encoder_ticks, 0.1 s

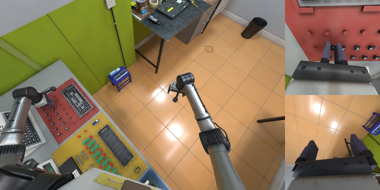R joints 38 14 -42 73 33 -95 33, 565 -139 58, 0 0 -100, 0 100 0, 94. L joints -18 48 26 75 51 -83 109, 264 697 37, 0 0 -100, -68 -74 0, 15. Torso joints 452. Camera 214 15 772, 35 9 -93, 26 -97 0
2475,2207,1573,2879,2428,967,2428,94,1846,2598,2342,2904,2627,1108,3290,15,452

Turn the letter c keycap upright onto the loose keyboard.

2475,2207,1573,2879,2428,967,2428,94,1824,2602,2291,3001,2636,1106,3177,9,452
